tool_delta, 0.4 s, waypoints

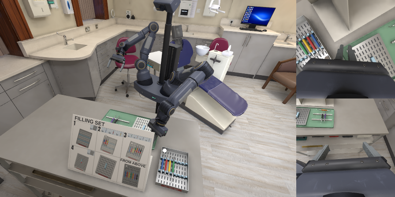R -271 524 1127, -30 64 -71, -95 -15 26, 110. L 50 681 497, -34 89 -31, -66 1 76, 14. Base. Camera 758, 3 60 80, 100 -5 0

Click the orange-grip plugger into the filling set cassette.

R500500499500500500500 L536575518483500530500 B500500500
